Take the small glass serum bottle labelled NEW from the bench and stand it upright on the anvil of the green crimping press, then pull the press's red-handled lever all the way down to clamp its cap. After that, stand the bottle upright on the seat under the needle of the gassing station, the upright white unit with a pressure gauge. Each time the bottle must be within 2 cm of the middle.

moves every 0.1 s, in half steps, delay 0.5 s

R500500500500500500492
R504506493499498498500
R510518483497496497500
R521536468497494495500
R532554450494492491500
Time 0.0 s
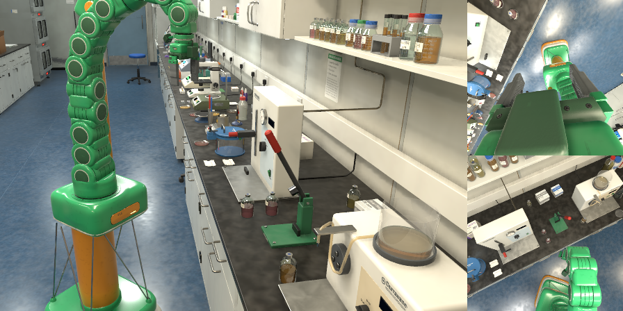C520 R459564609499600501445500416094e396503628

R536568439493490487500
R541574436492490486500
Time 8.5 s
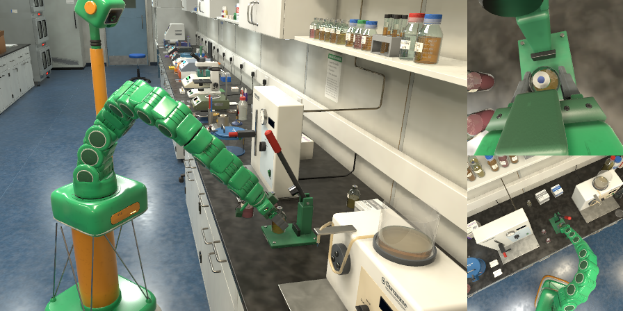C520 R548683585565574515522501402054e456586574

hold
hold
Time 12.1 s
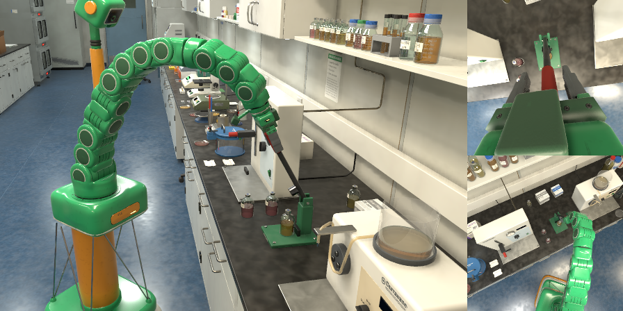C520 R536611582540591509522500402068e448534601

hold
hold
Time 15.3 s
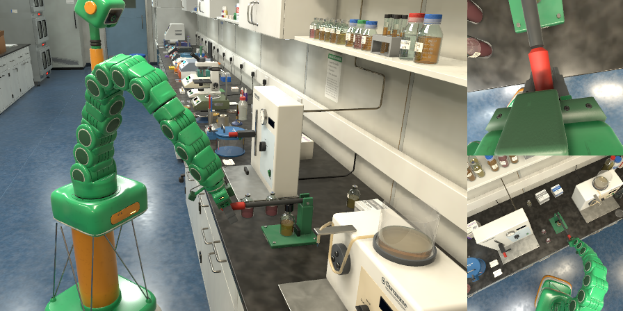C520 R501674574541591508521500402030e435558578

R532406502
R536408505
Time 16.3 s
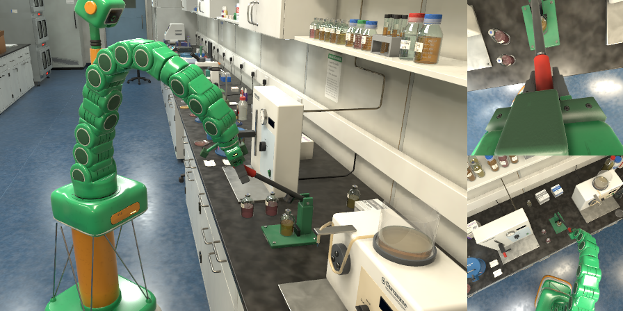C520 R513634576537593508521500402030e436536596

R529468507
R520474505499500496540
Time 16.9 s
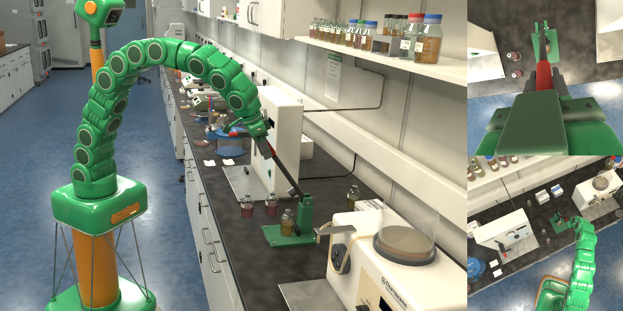C520 R530617579538592509521501402030e445535599

hold
hold
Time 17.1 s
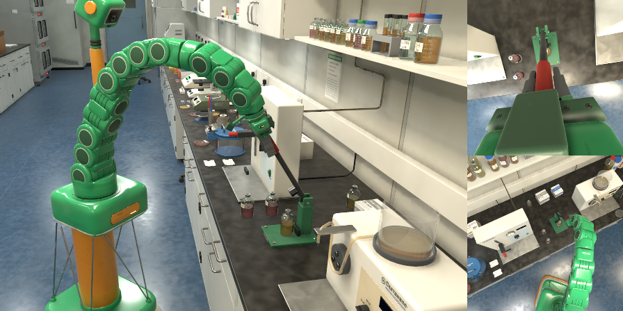C520 R532615580539592509521500402040e446534599

hold
R482500496
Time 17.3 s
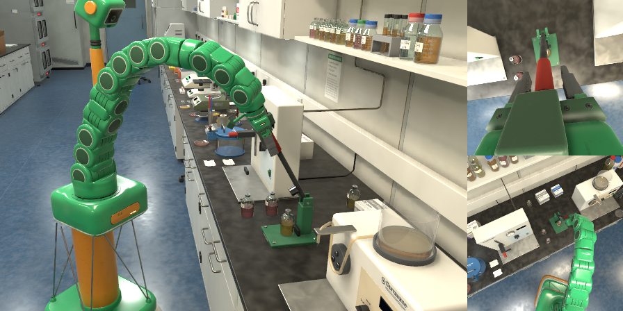C520 R532614580539592509521500402069e446534600

R464504491
R445514487501500498500
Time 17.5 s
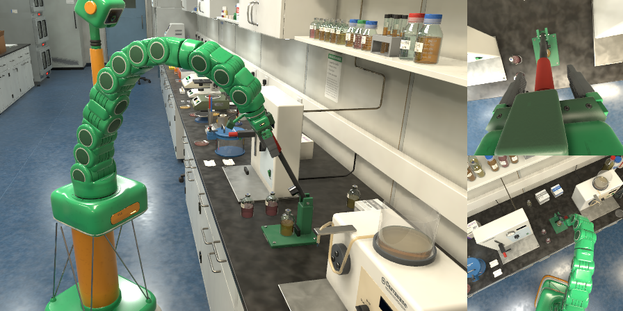C520 R532614580540591508521500402086e445534600

R437532488503502495500
R457560493503506489500
R484584502502508485500
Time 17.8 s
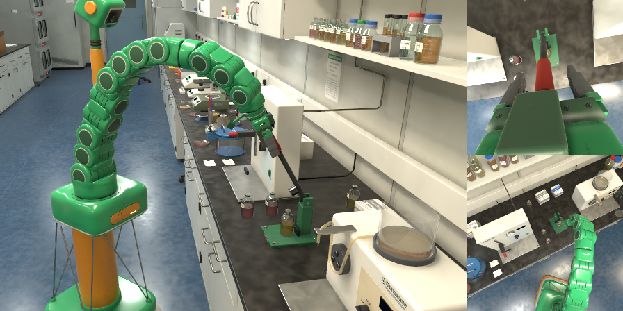C520 R532614580540591508521500402086e445534600

R504596507503510481500
R515602511503510479500
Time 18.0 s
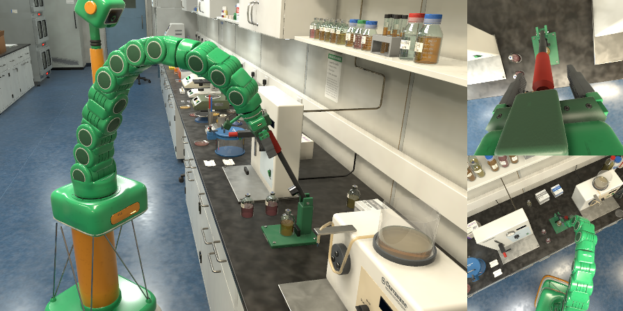C520 R529614579540591508521499402086e442533599

R521606511503512479500
R523604510503512479500
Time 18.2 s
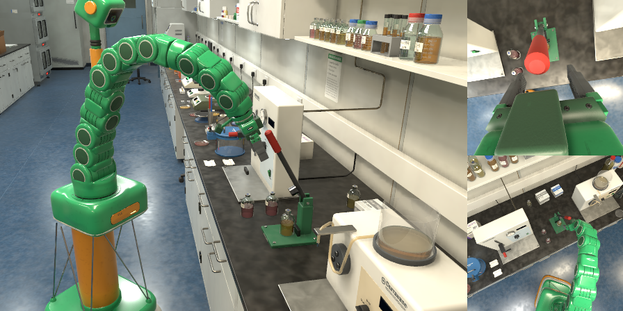C520 R522618578543590509521500402086e436532597

R525600510500510477500
R525596510501510479500
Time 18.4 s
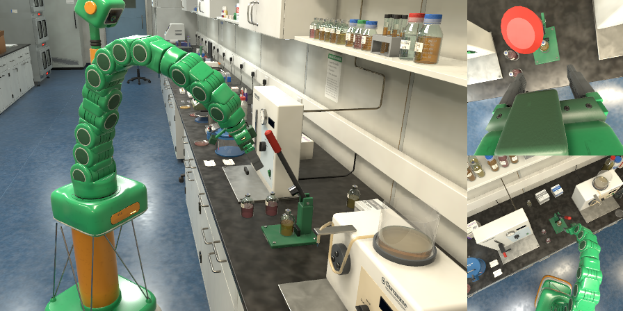C520 R520627578548587509518500402086e433535595

R527592509501510479500
R527592509499510482500
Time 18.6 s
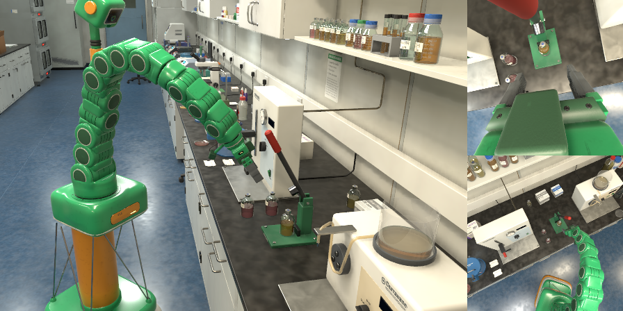C520 R522638579556583508514500401086e432542590

R523576510498510484500
R518552506499508488500
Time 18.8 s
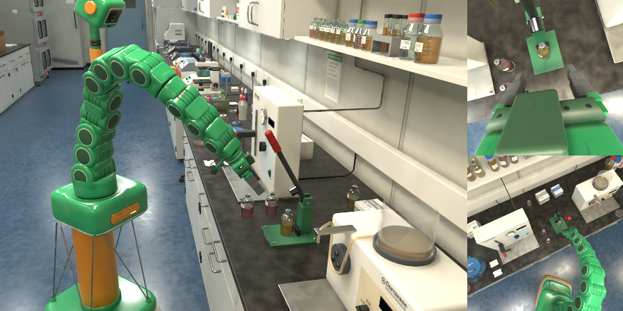C520 R524649581562578507510501401086e433551584

R511530501500504492500
hold
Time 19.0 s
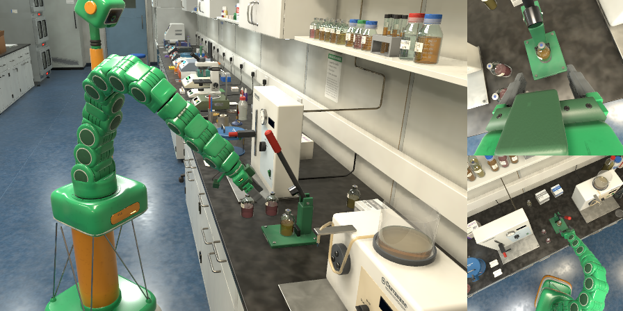C520 R527659582568573505507501400086e434562577

hold
hold
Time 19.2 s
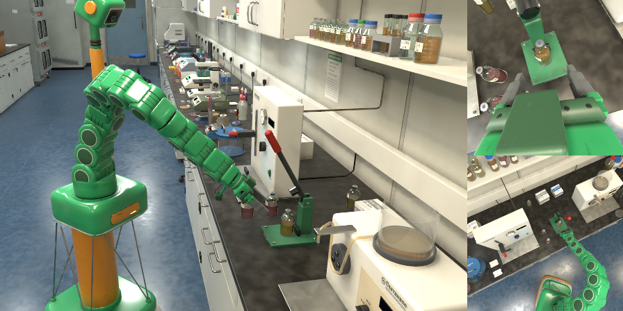C520 R530669584574568503504500400086e435575571

hold
R516508500
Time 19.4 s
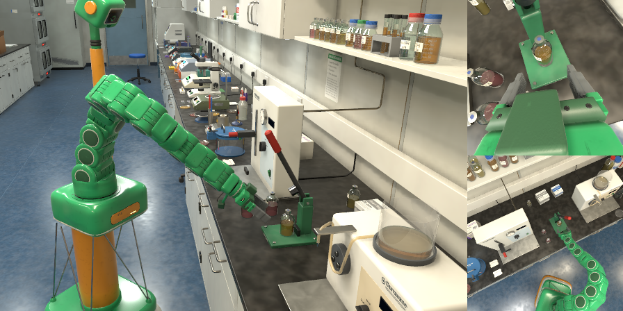C520 R532674585577564501501500400086e435584568

R533518502
R551526505
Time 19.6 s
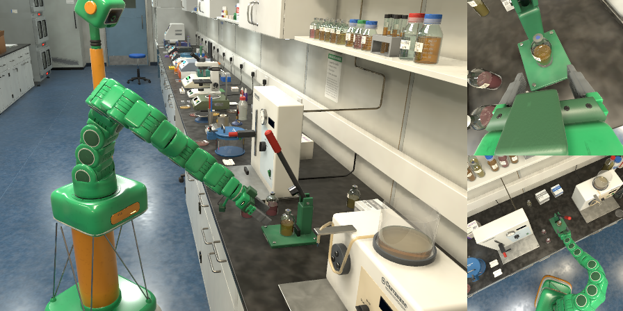C520 R533676585578563501501500400086e434587567

R564532506
R563530504
R554522500
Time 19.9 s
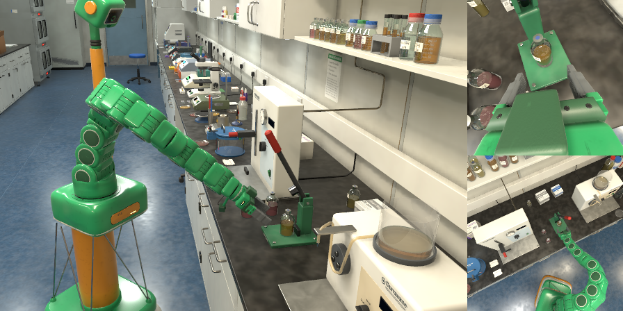C520 R533676585578563500500500400086e434587567

R544514501
R536510503
